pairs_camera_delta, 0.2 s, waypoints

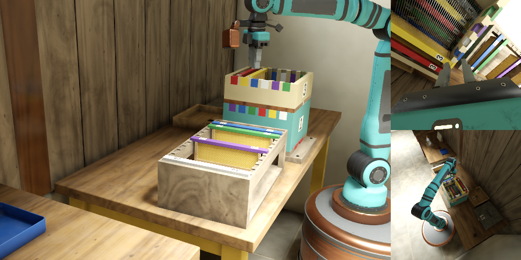R 216 -240 1547, -2 95 32, 40 31 -87, 27. Camera 609, 3 -95 -32

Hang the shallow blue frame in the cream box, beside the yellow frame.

position x=-8 y=+22 z=-30 rotation rx=-0.3 ry=+10.9 rz=+3.6
